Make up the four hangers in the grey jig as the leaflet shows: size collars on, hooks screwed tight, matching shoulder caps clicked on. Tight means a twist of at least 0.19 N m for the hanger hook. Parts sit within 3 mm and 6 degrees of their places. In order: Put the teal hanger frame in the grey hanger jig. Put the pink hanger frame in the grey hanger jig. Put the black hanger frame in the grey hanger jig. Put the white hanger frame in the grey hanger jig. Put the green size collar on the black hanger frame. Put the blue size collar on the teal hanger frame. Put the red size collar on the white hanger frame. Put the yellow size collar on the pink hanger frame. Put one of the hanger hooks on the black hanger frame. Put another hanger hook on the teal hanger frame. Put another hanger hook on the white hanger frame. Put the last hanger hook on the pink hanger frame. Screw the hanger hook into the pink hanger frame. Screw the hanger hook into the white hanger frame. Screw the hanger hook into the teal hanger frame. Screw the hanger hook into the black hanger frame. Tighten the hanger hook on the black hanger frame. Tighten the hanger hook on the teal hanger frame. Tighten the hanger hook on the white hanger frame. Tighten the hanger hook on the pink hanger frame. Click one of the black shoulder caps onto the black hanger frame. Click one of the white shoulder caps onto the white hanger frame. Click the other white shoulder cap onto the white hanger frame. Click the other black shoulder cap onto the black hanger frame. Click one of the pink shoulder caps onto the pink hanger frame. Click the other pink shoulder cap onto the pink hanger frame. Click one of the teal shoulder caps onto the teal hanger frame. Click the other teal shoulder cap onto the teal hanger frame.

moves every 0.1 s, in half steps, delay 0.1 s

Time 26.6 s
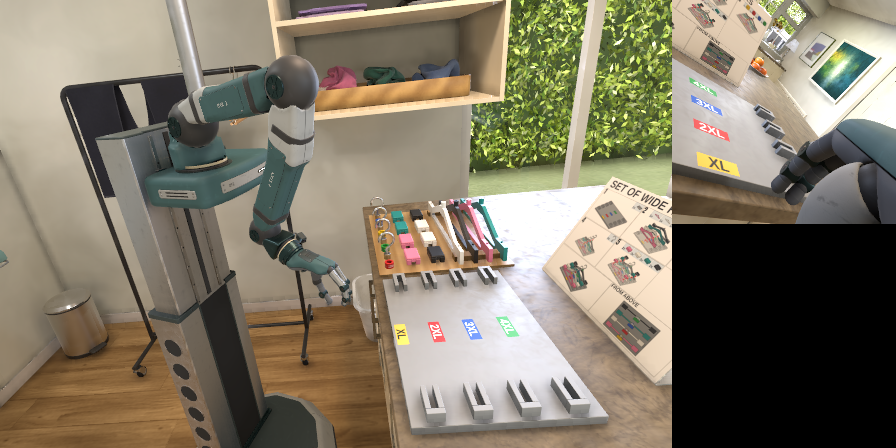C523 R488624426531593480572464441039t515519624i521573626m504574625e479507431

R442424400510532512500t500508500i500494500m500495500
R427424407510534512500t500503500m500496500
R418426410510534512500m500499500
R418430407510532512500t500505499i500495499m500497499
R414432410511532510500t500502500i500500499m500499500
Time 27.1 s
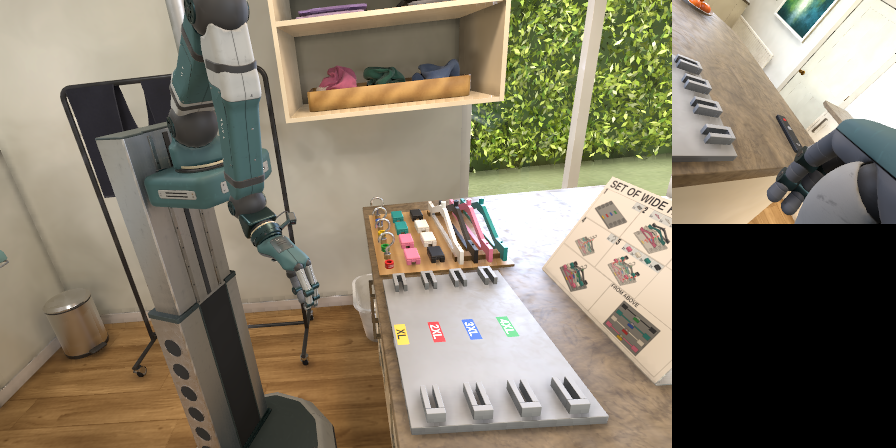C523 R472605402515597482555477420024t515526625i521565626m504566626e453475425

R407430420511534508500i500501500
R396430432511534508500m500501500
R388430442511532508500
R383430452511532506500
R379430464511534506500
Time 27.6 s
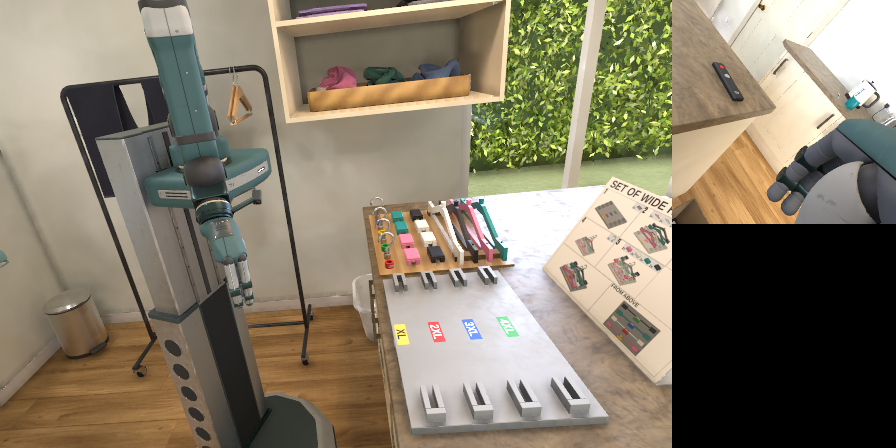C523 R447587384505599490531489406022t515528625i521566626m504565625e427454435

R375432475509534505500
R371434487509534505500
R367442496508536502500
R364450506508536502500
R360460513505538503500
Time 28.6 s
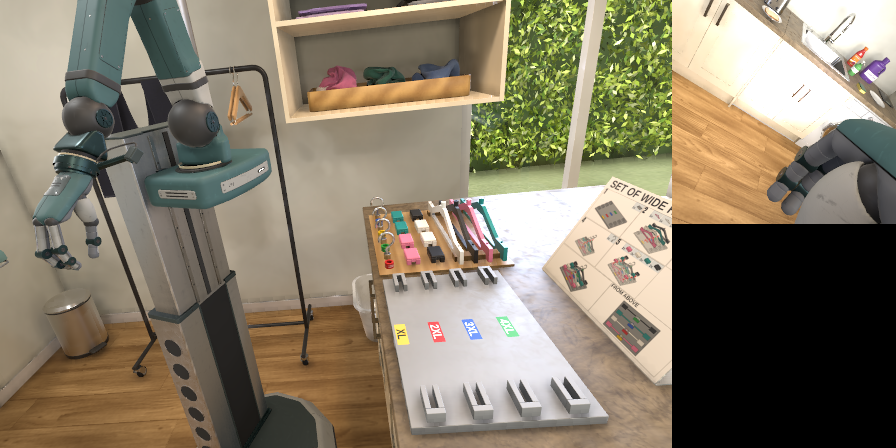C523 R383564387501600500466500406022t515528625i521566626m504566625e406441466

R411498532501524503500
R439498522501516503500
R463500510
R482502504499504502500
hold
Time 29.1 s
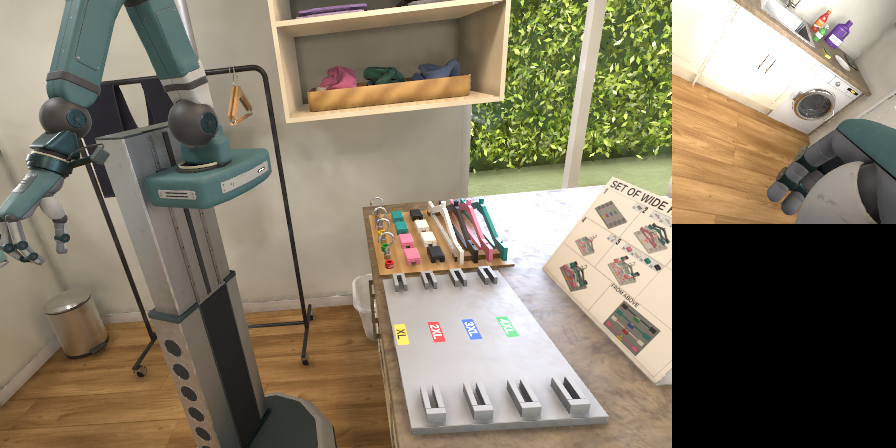C523 R367563392500600500451500413022t515528625i521566626m504566625e404441467

hold
hold
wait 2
R500510500e500510500
R500526500e500526500
R500542500e499540497
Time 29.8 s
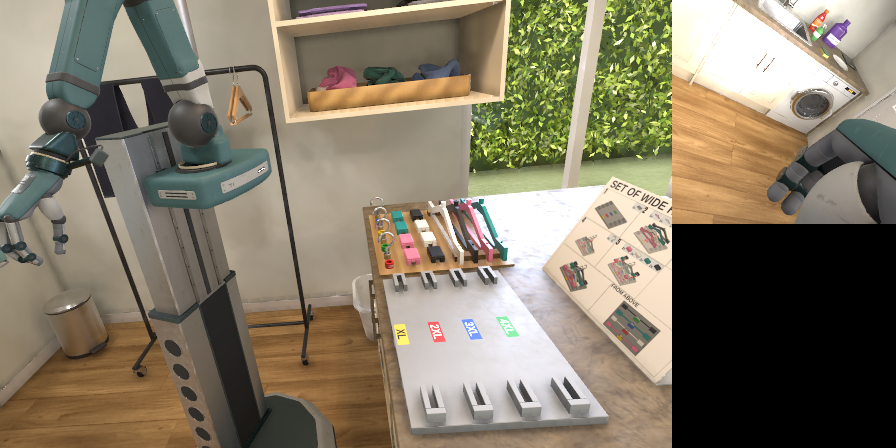C523 R366564393500600500451500413022t515528625i521566626m504566625e403441467

R500552500e495546493
R500552500e496546491
R500548500e498544495
R500542500e500542500
R500540500e501542503
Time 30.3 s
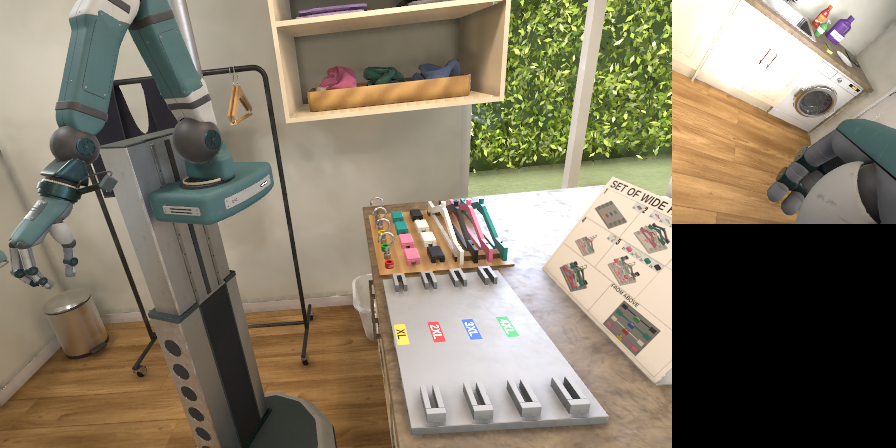C523 R366576393500600500451500413022t515528625i521566626m504566625e403452465

R500536500e503542506
R500528500e507538513
Re506522510
hold
hold
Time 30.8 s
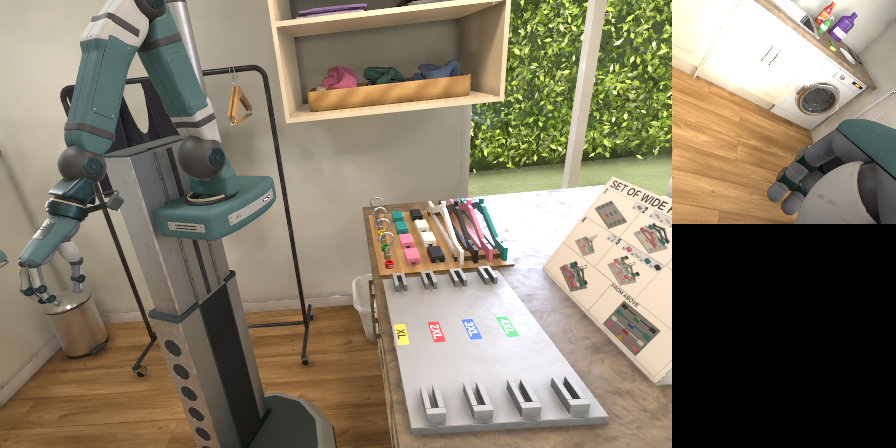C523 R366584393500600500451500413022t515528625i521566626m504566625e404462467

hold
hold
B500500501
B500500506
B499500515
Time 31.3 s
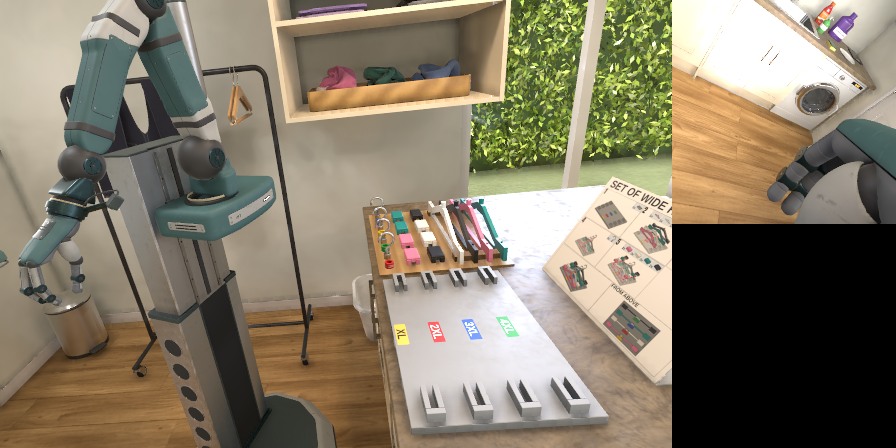C523 R366584393500600500451500413022t515528625i521566626m504566625e404462467

B498500526
R500500500 B496500536
B496500546
B495500555
R503500499 B495500563
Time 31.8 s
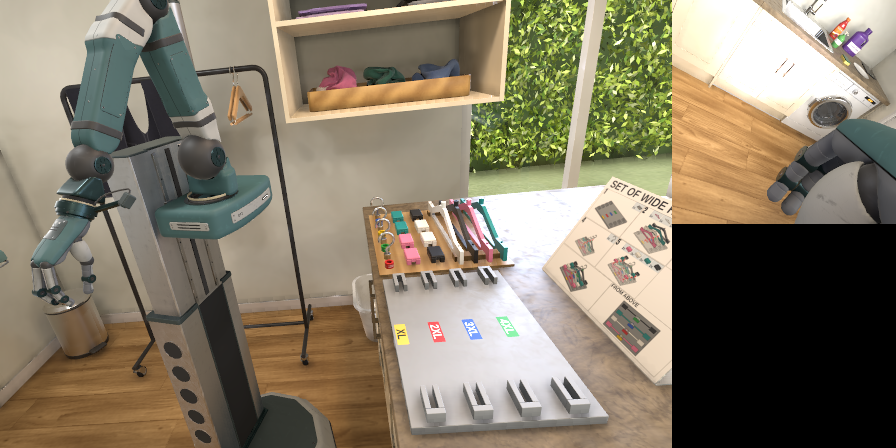C523 R375584390500600500460500408022t515528625i521566626m504566625e404462468

B494500569
B494500575
B493500579
B493499583
B492499585
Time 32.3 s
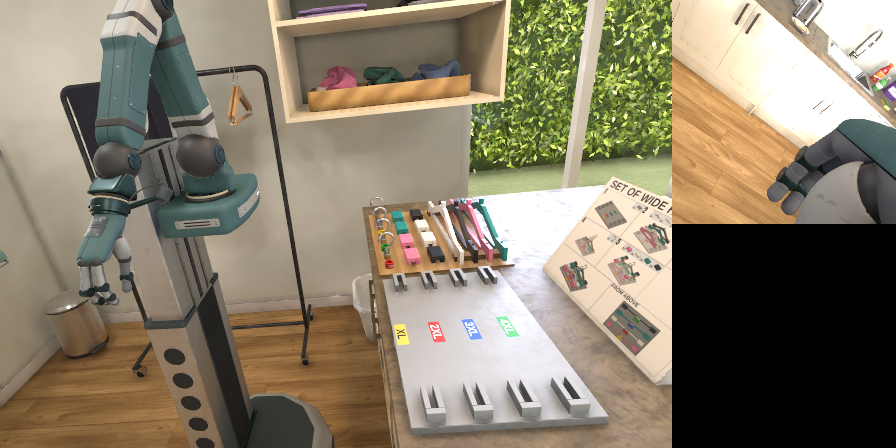C523 R396584389500600500484500401022t515528625i521566626m504566625e405462471

B493499585
B493499584
B493499581
B493500577
B494500572
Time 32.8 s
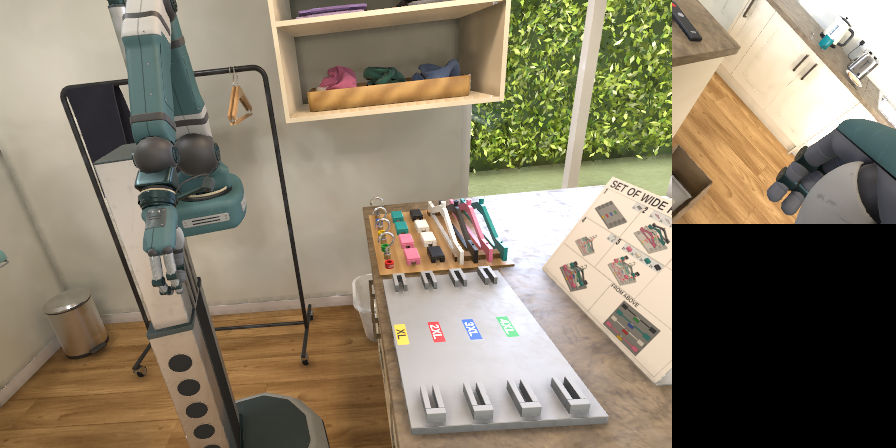C523 R421584394500600500514500401022t515528625i521566626m504566625e405462475

B494500567
B495500560
B496500550
R500500500 B496500541
B497500531
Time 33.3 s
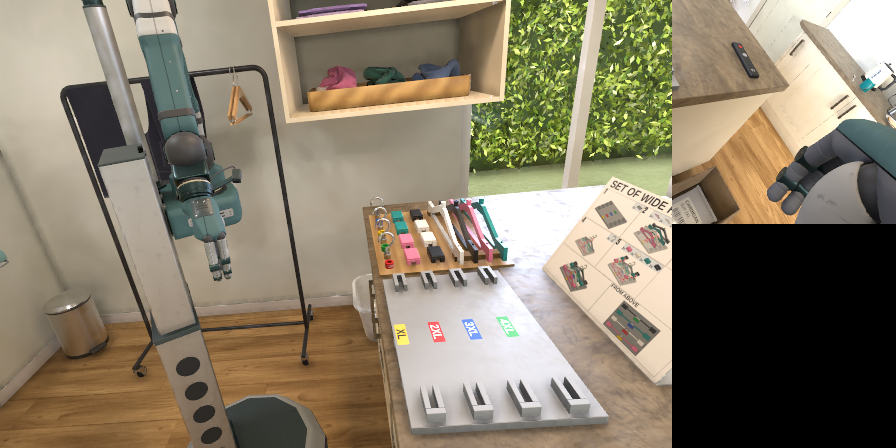C523 R439584403500600500536500407022t515528625i521566626m504566625e405462478

B498500522
R500500500 B499500511
R500500500 B502500506
B507500510
B513500520
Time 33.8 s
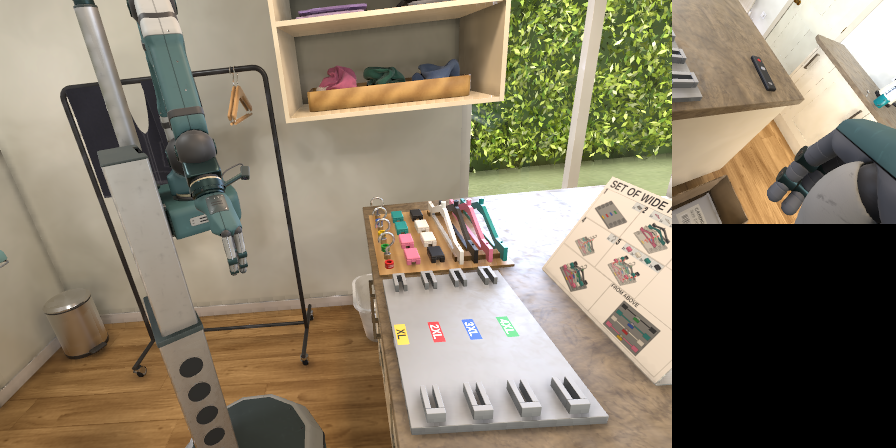C523 R443584406500600500543500410022t515528625i521566626m504566625e404462479

R504500502 B519500531
B525501542
B530501551
R502500501 B535502559
B539502565
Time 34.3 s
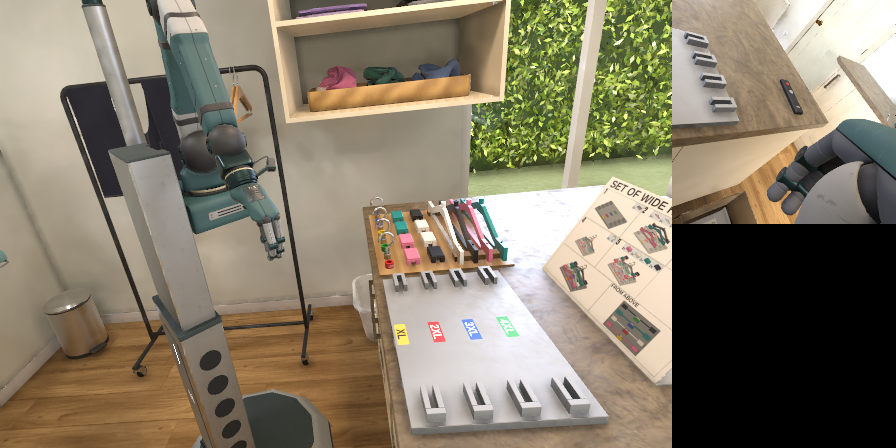C523 R461584420500600500554500416022t515528625i521566626m504566625e413462488

B543503572
R501500503 B546503577
B549504581
B550504583
B551504584
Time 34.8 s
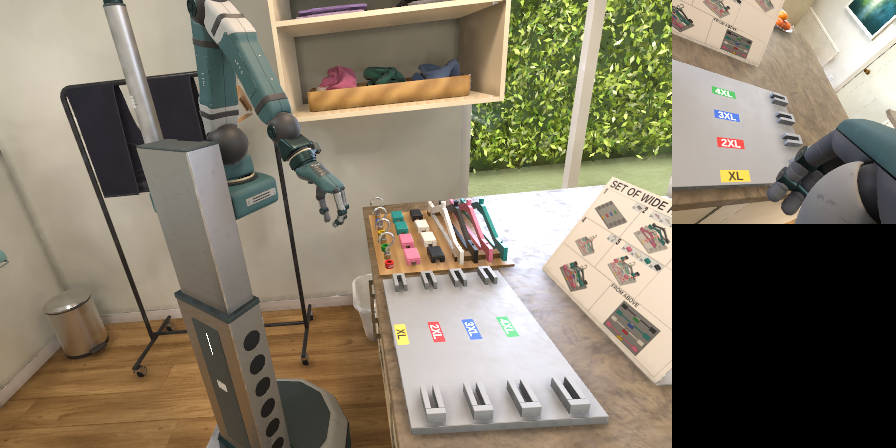C523 R492584456500600500574500433022t515528625i521566626m504566625e429462509

B550504584
B549504583
B548504580
B546504575
B542503569
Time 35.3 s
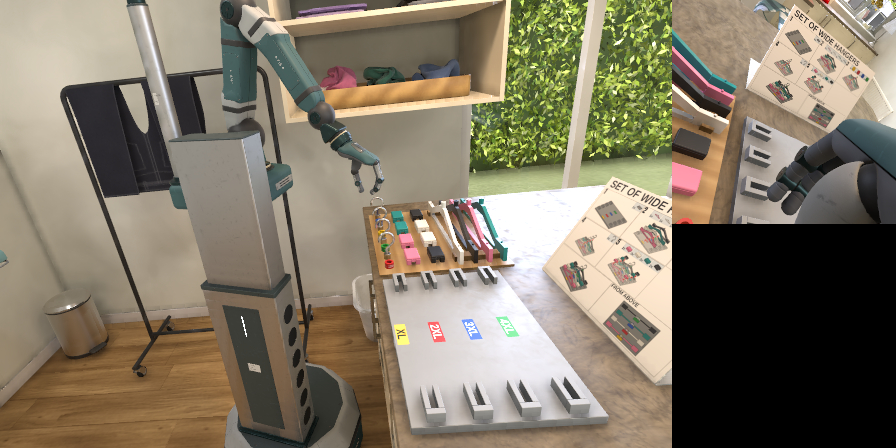C523 R515584506500600500591500458022t515528625i521566626m504566625e438462538

B538503562
B534502555
B529502547
B523501538
B517501528
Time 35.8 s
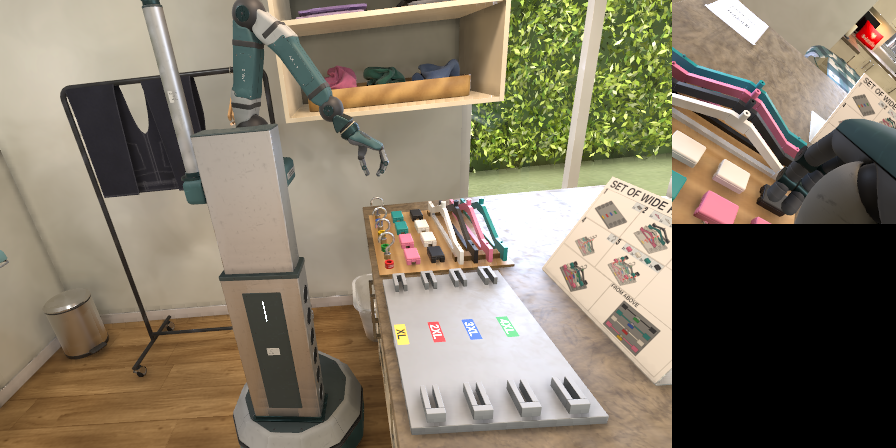C523 R522584547500600500598500479022t515528625i521566626m504566625e440462560

R500500496 B511501519
hold
hold
hold
hold
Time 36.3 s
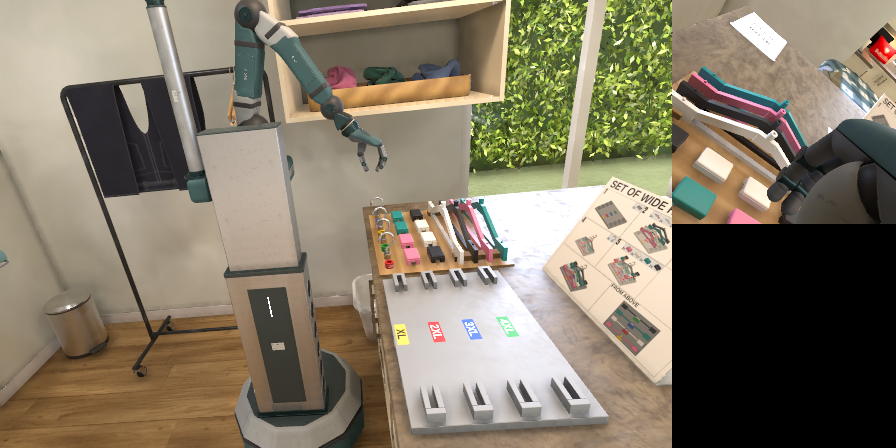C523 R522584557500600500599500484022t515528625i521566626m504566625e440462566

hold
hold
hold
hold
R513502500 B500500500
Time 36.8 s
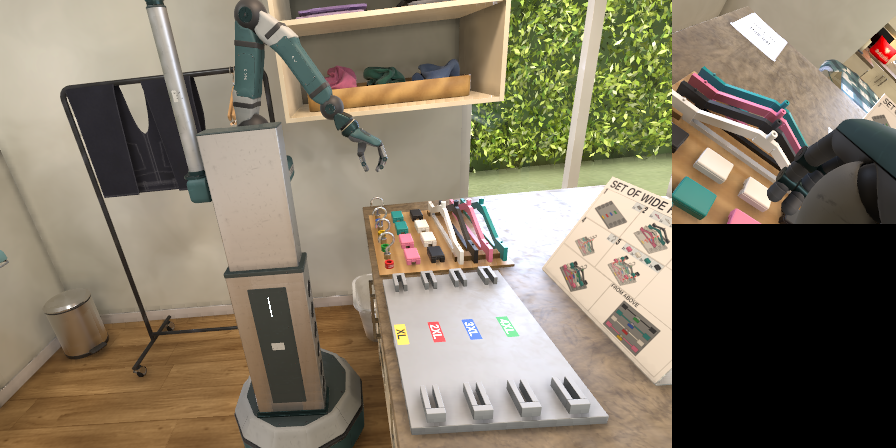C523 R522584557500600500599500484022t515528625i521566626m504566625e440462566

R530506498500498500500
R559512495497496501500
R585518493497494501500
R611522490497494501500
R627524490498494499500
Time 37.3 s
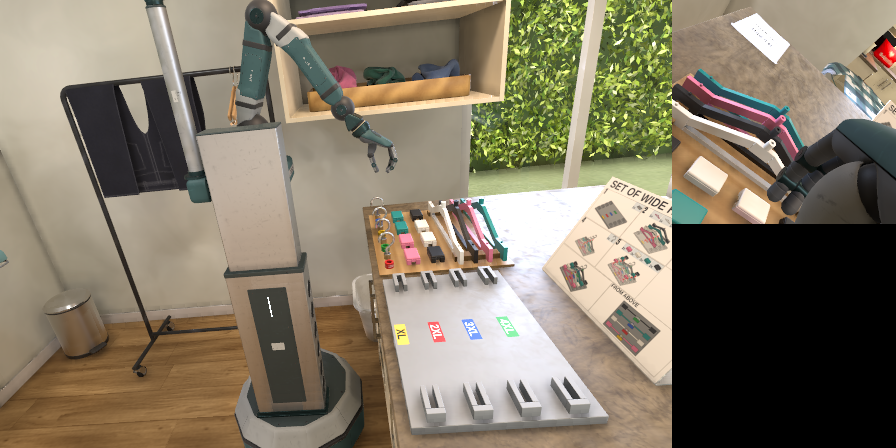C523 R533586556500600499599500487022t515528625i521566626m504566625e450464565

R636526490496494498500
R637528488496494498500
R637528488496494498500
R637526488496494498500
R636526490496494498500
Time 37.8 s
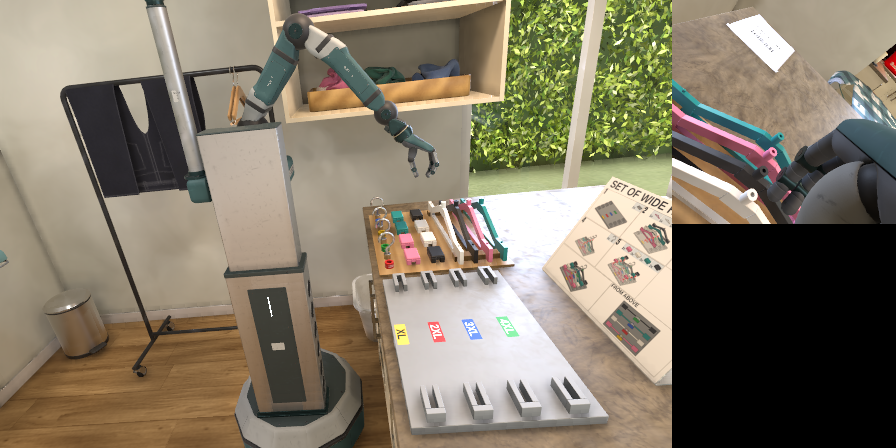C523 R567593553499600496600501492022t515528625i521566626m504566625e477478562

R634526489496494498500
R633526488496494498500
R627528490496494498500
R608538491497496496500
R585546493497498496500
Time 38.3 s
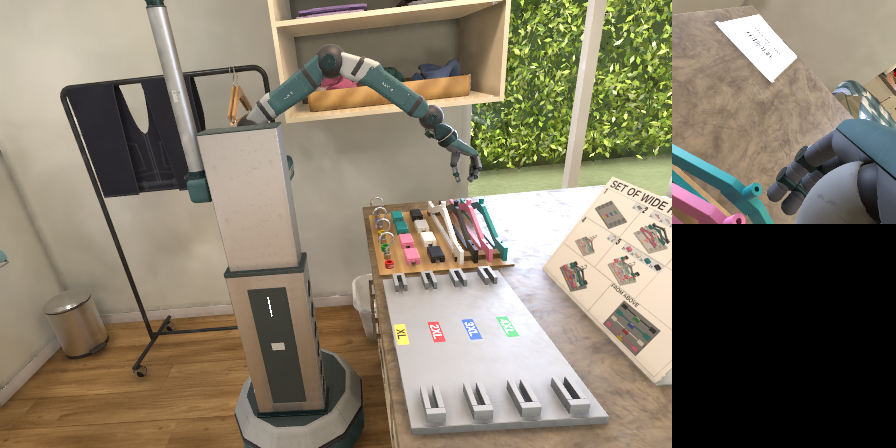C523 R601600551498600493600502497022t515528625i521566626m504566625e498502560

R550544495
R522534498
R505518498499500497500
hold
R500500500
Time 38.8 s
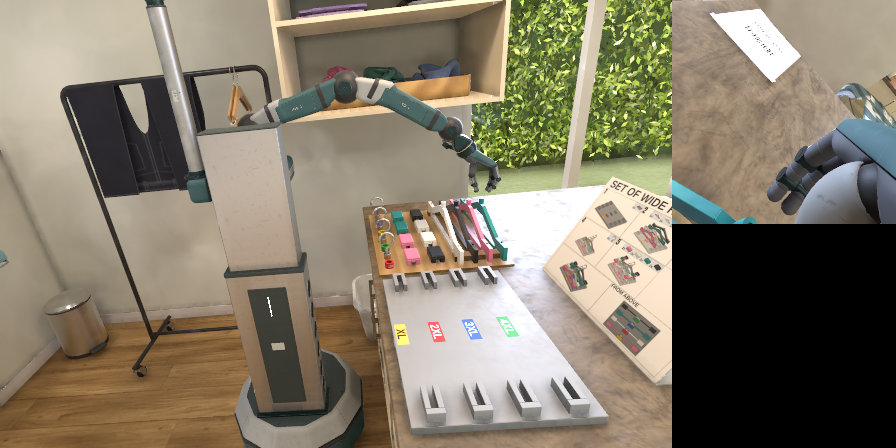C523 R613610550499600493600501499022t515528625i521566626m504566625e506519559

hold
R500500500
R500510500
R500522500
R500536500
R500542500
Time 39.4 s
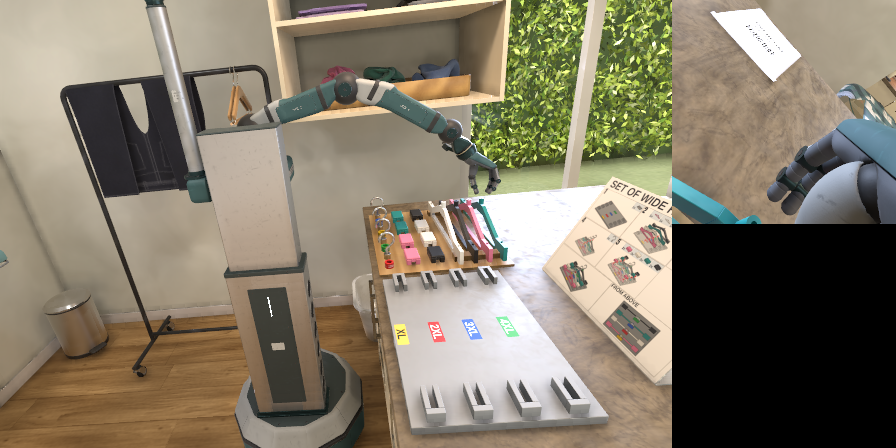C523 R613612550499600492600500499022t515528625i521566626m504566625e506520559

R498544499
R498544499
R500536500
R499528502
R499516502
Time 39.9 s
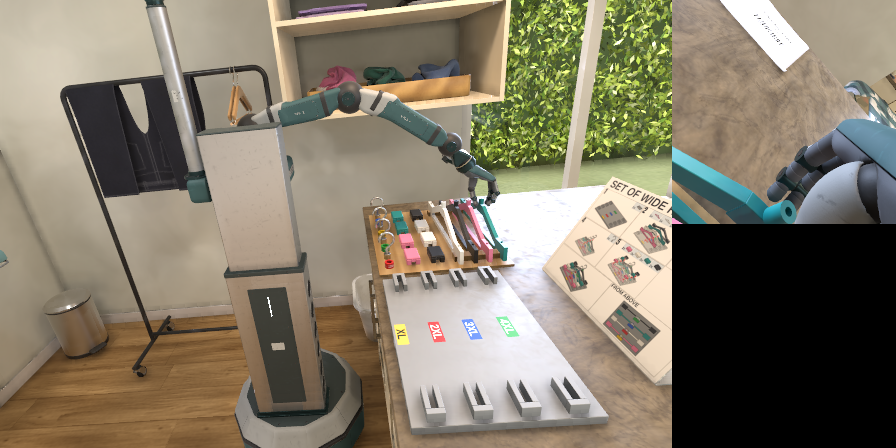C523 R613622549499600492600500499022t515528625i521566626m504566625e508527559

hold
hold
hold
Rt500506500i500494500m500495500
hold
Rt500506500i500494500
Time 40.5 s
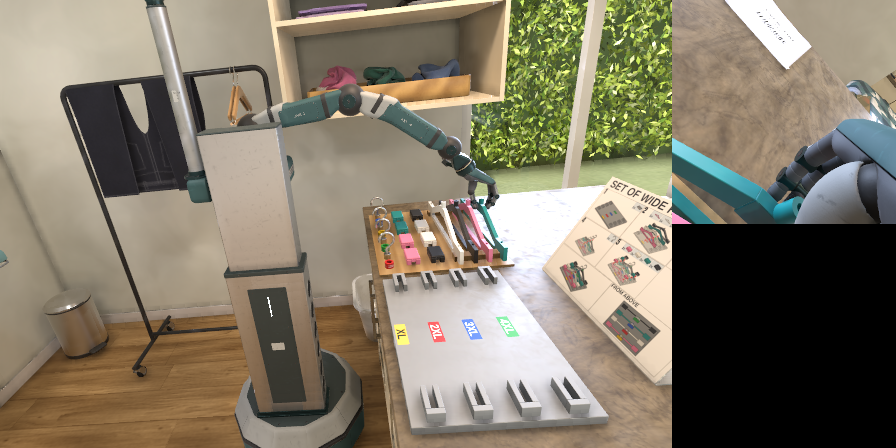C523 R613625550500600492600500499021t515529625i521565626m504565625e508528559

Rt500505500i500494500m500495500
Rt500505500i500494500m500495500
Rt500500499i500499499m500495500
Rt500504499i500497499m500500499
Rt501509497i500495498m500500499
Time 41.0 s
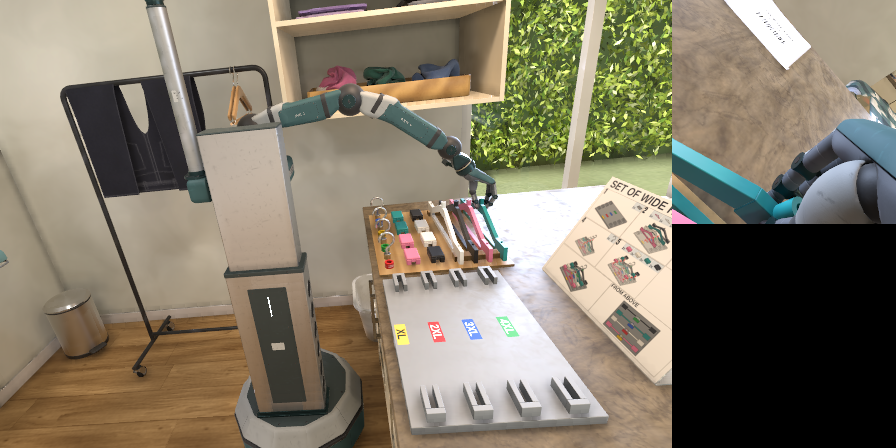C523 R613624550500600492600500499010t515533625i521558626m504558626e508528559

Rt501512497i500494498m500500499
Rt501510497i499493498m500498499
R500494500
R500486500
R500474500
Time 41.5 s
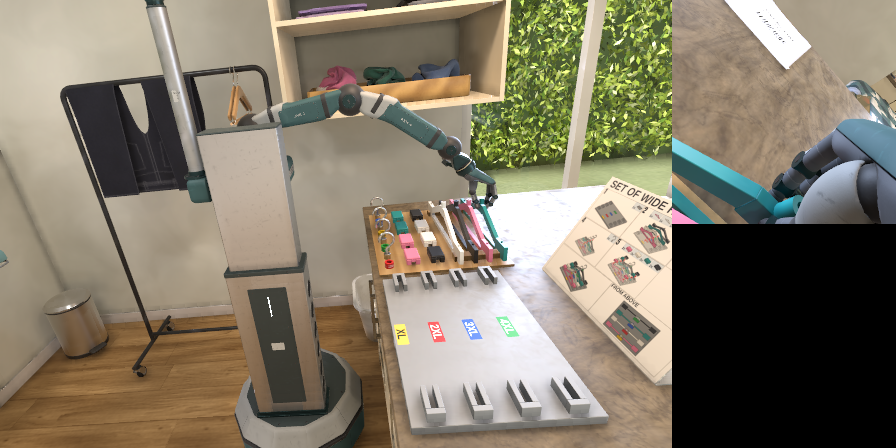C523 R613624550500600492600500499008t515535625i521558626m504559625e508528559

R498464499
R500450500
R500436500
R500426500
R500418500
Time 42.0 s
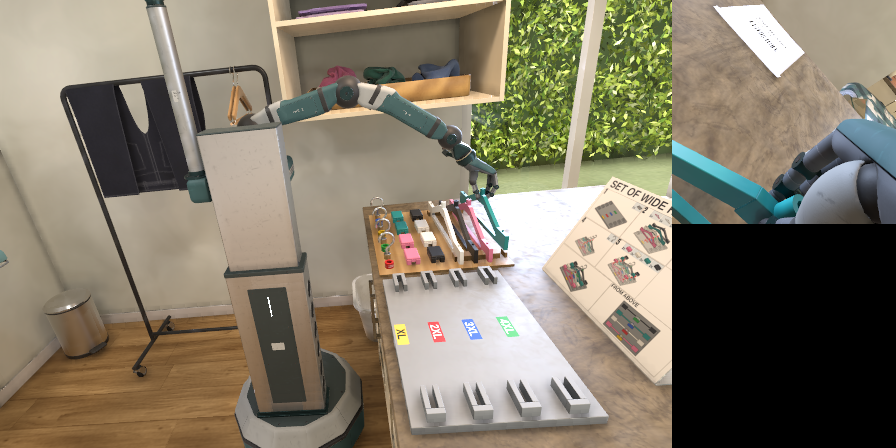C523 R613614550500600492600500499008t515535624i521558626m504559625e506521559

R500410500
R497410501500500500500
R486416502
R463428501
R441450501
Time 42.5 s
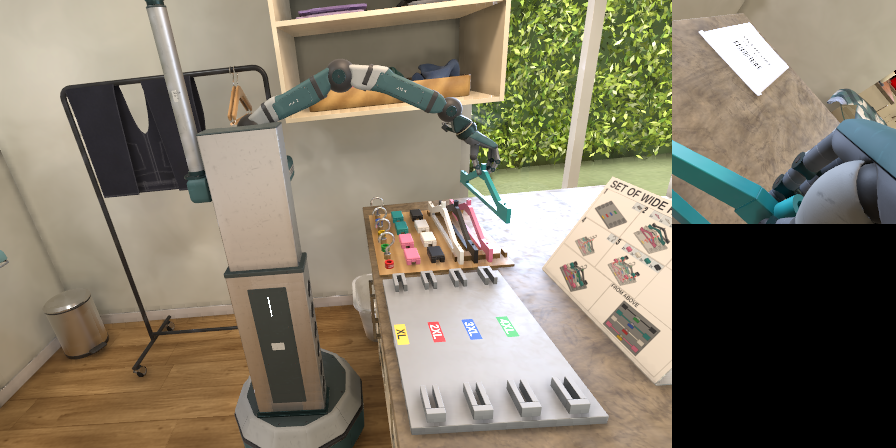C523 R612592550500600492600500499008t515535624i521558626m504559625e501508560

R423476500
R413496502500502500500
R409504502
R409506502501502503500
R411506501501502503500
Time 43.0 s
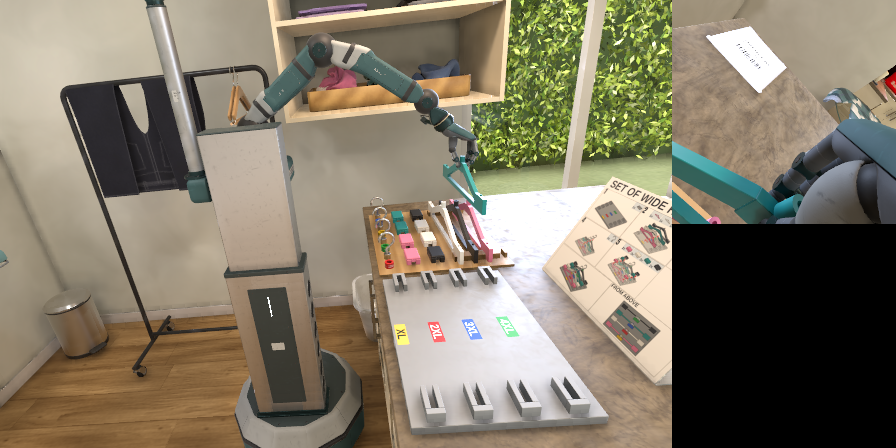C523 R593586550501600492600499498008t515535624i521558626m504559625e488489561

R419506500
R428506500
R444504500
R462502500501502503500
R480500499
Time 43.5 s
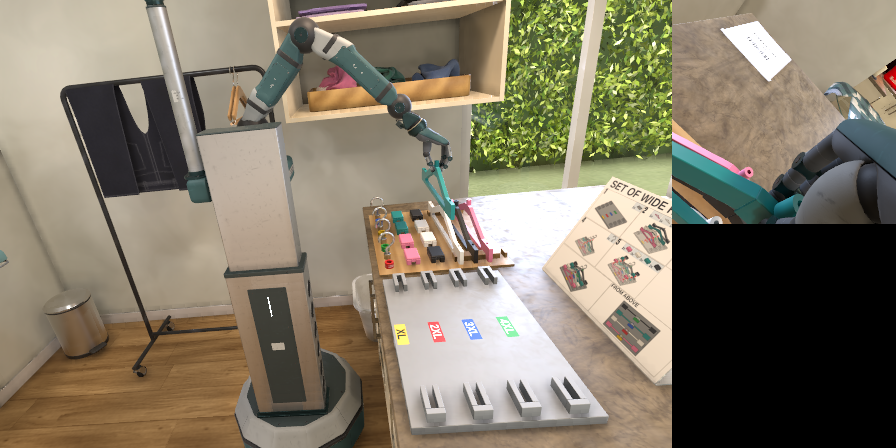C523 R573588550500600492600499496008t515535624i521558626m504559625e477479561

hold
hold
hold
B498500500
B492500500
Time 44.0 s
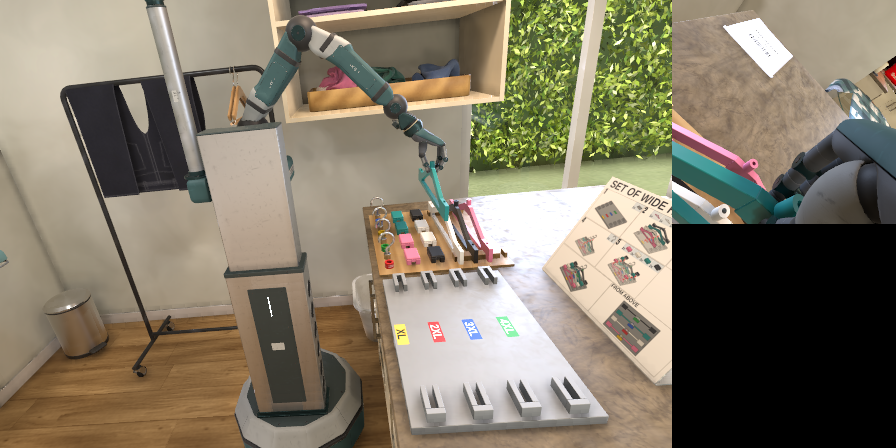C523 R571588550499600492600500496008t515535624i521558626m504559625e476478561

B484500500
B475500501
B466500502
B458500502
B451500502
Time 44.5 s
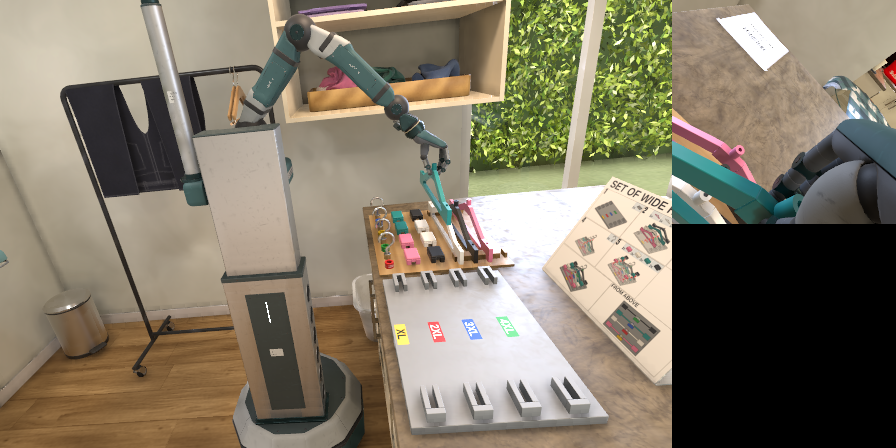C523 R571588540499600492600500496008t515535624i521558626m504559625e476478551

B444500502
B438500502
B434500501
B431500501
B428500502
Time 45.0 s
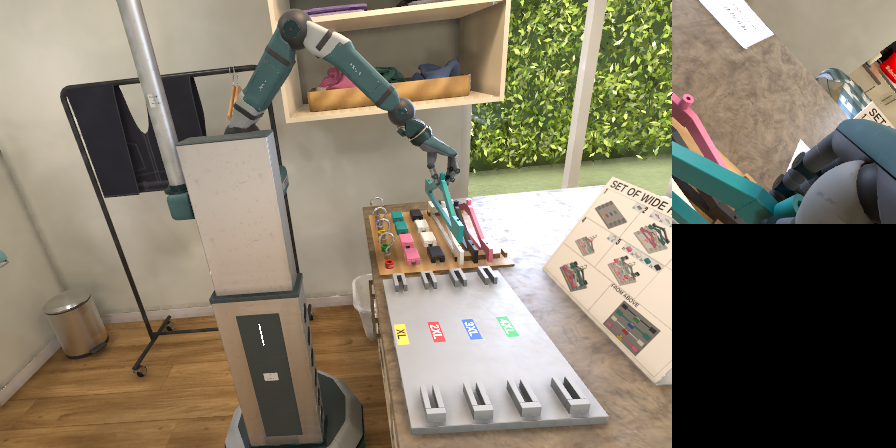C523 R570588512499600492600500496008t515535624i521558626m504559625e475478522

B426500502
B425500502
B427500501
B429500501
B432500501
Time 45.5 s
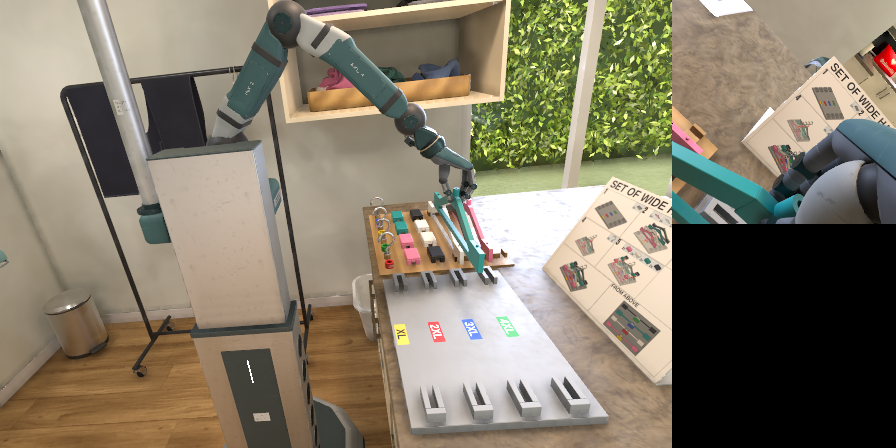C523 R569588474499600493600500497008t515535624i521558626m504559625e474478485

Rt500508497 B435500501
B440500501
B447500501
B454500501
B461500501
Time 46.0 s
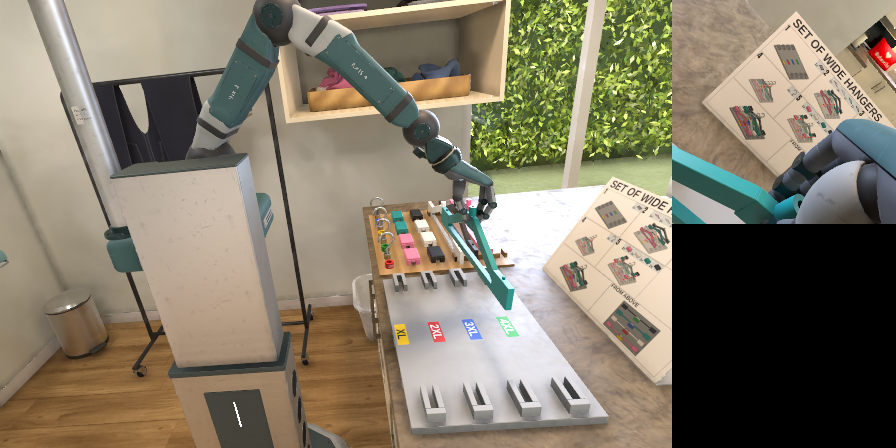C523 R569588442499600493600500497008t514535624i521557626m504559625e474478453

B469500501
B477500501
B486500500
R500498504498500499500
hold
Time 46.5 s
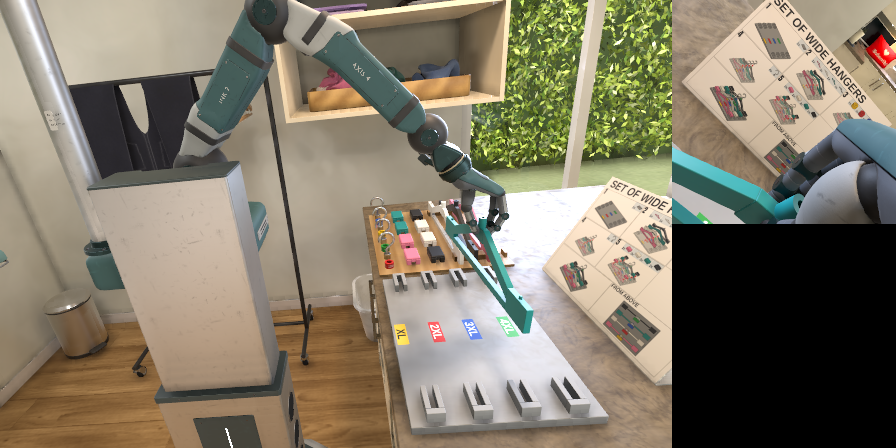C523 R568588428499600493600500497008t514535624i521557626m504559625e473478438

R498500504
R497500501500500500500
Rt502508498
hold
hold
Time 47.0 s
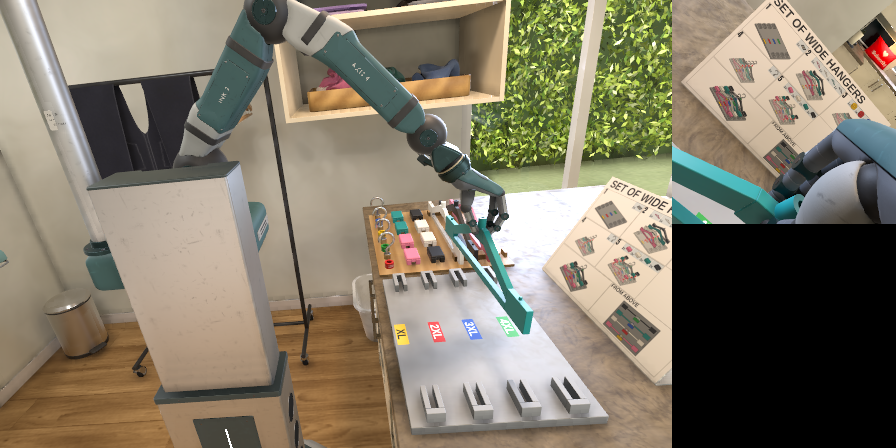C523 R568588428500600492600500497008t514535624i521557626m504559625e473478438

R499506497
R500518491499502497500
R501536485
R504552479498502495500
R505566473498504495500
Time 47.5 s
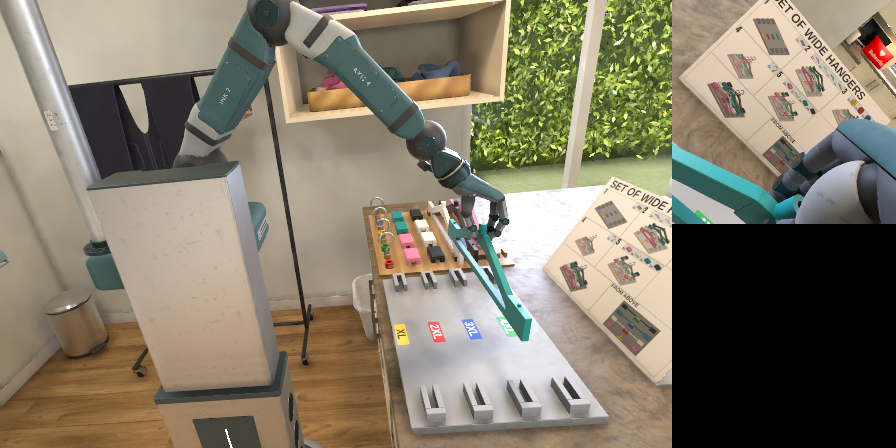C523 R568592427501600492600499496008t515535624i521557626m504559625e475479437

R503576472498504495500
R502574479498504495500
R500564487
R499544493
R499526497
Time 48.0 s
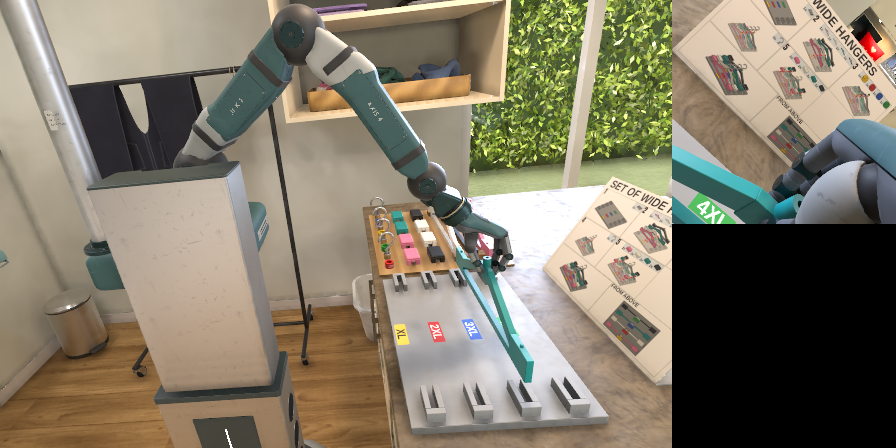C523 R569610421505599491600495494008t515535624i521557626m504559625e485489433

R498512499
R500504500
hold
hold
hold
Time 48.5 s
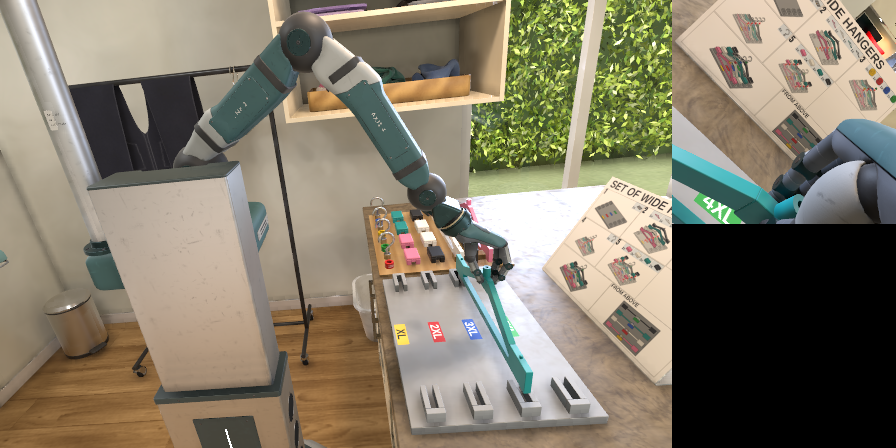C523 R569614421505599491600495494008t515535624i521557626m504559625e487491433

R500496500498498499500
R499496502496496500500
hold
hold
R500498500500500500500
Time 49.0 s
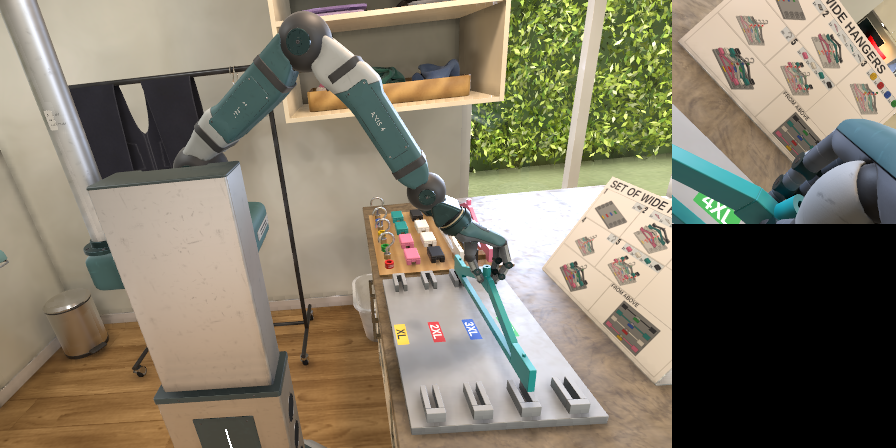C523 R569613421505599489600494496008t515535624i521557626m504559625e487491433

hold
hold
hold
R500504500
R500510500498498499500
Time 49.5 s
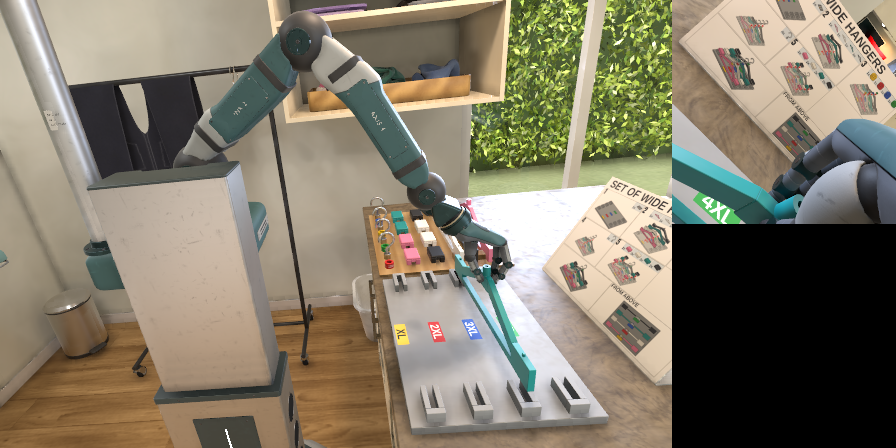C523 R569613421505599489600494496008t515535624i521557626m504559625e487491433

R501514503
R500516504
R500514504
R499512502
R500508500
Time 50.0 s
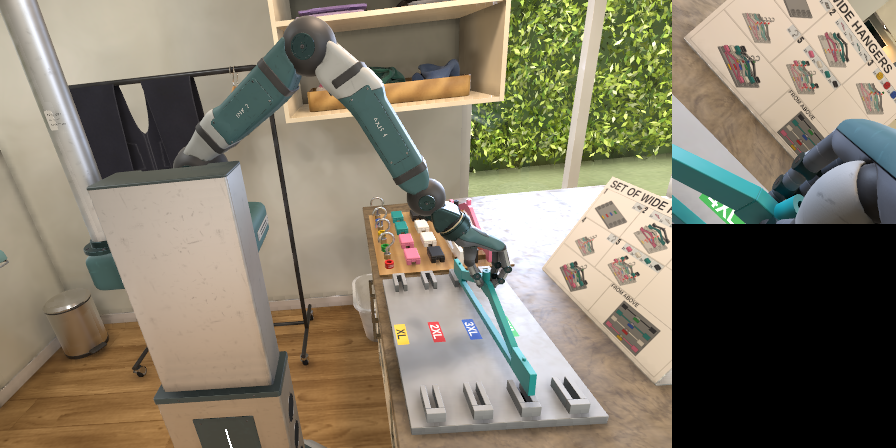C523 R570617421506599488600494497008t515535624i521557626m504559625e488493433

R500504500
hold
hold
R500498500502500501500
hold
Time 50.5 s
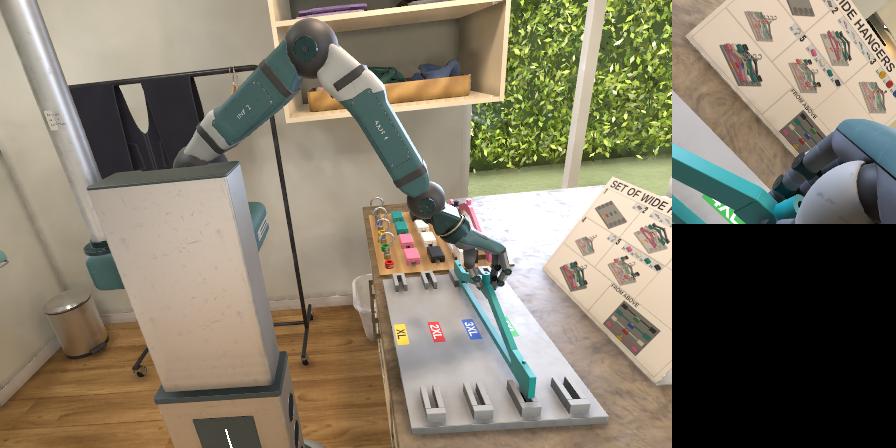C523 R570618421506599489600494497008t515535624i521557626m504559625e489494433

R498498499502502501500
hold
R500500500500500500500
R500500500
hold
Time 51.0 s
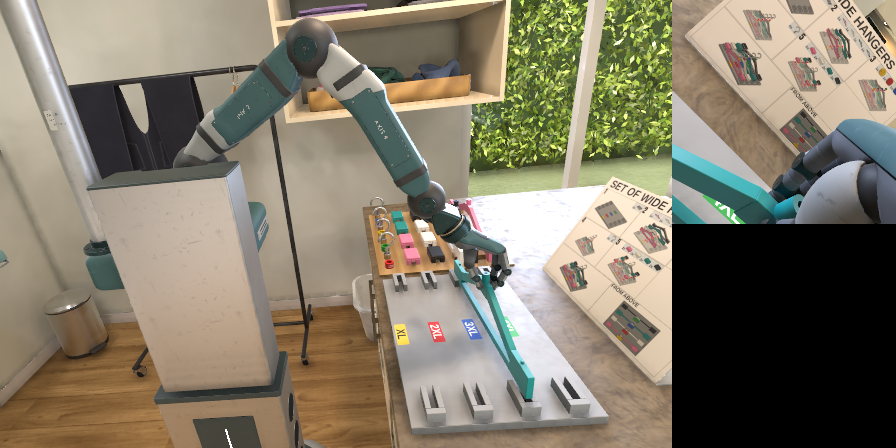C523 R570618421505599489600495496008t515535624i521557626m504559625e489494433

hold
R499502502
R499506502
R500510500
R499512497
R500514496
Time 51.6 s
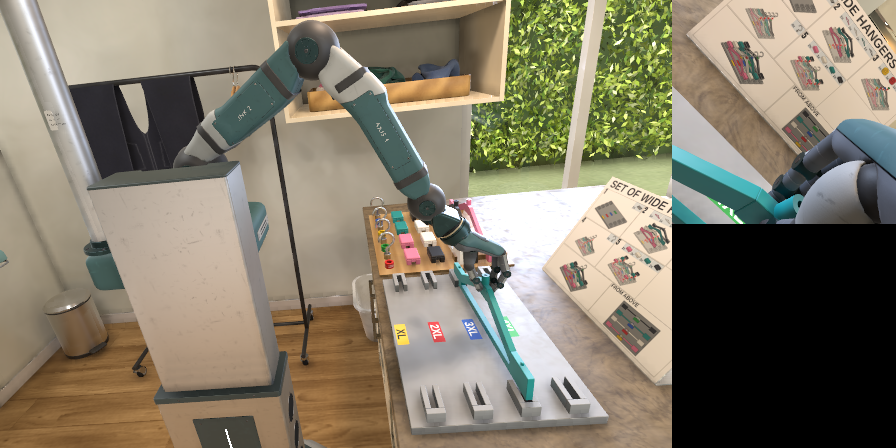C523 R569619421505599489600495496008t515535624i521557626m504559625e490495433

R500514496
R500512496
R497508496
R499502497500500500500
R498500499
